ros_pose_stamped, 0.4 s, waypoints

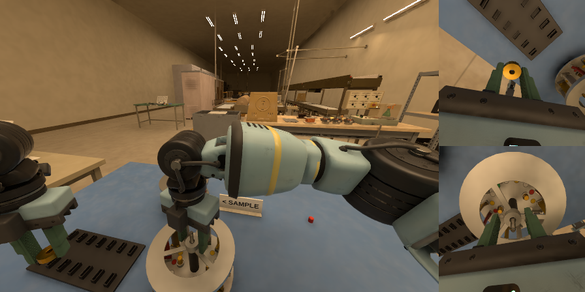R 460 45 125, 0 0 -100, -51 -86 0, 46. L 430 308 152, -1 0 -100, 24 -97 0, 31. Base. Camera 228 -4 433, 93 -4 -35, -5 -100 0
right_pose: {position: {x: 0.4604, y: 0.0447, z: 0.1248}, orientation: {x: -0.964, y: 0.264, z: 0.003, w: 0.001}}
right_gripper: {position: 0.0457}
left_pose: {position: {x: 0.4301, y: 0.3078, z: 0.1516}, orientation: {x: -0.992, y: -0.123, z: 0.004, w: 0.001}}
left_gripper: {position: 0.0305}
base: {forward: 0.0000, left: 0.0000, turn_left: 0.000}

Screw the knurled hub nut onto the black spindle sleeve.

right_pose: {position: {x: 0.4606, y: 0.0417, z: 0.1482}, orientation: {x: -0.964, y: 0.264, z: 0.004, w: 0.000}}
left_pose: {position: {x: 0.4303, y: 0.3052, z: 0.1523}, orientation: {x: -0.992, y: -0.128, z: 0.004, w: 0.001}}
left_gripper: {position: 0.0003}
base: {forward: -0.0001, left: 0.0000, turn_left: 0.000}
